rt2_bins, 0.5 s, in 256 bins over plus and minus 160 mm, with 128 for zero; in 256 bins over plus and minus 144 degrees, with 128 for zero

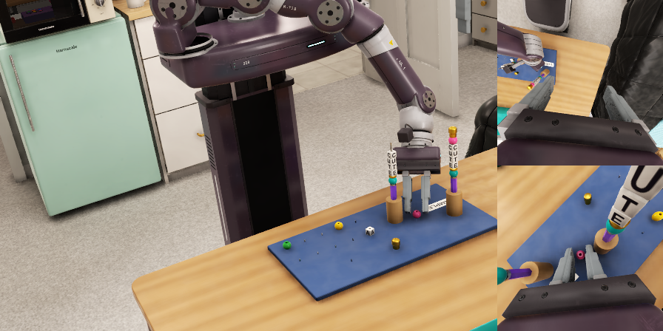R 426 122 31, 50 -39 -77, -62 -78 0, 24. L 344 364 350, 0 0 -100, 0 100 0, 94. Base. Camera 1474 -590 778, -85 30 -43, 39 91 -15

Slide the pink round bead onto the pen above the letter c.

0 129 128 127 128 128 128 229 128 128 128 128 128 128 0 128 128 128
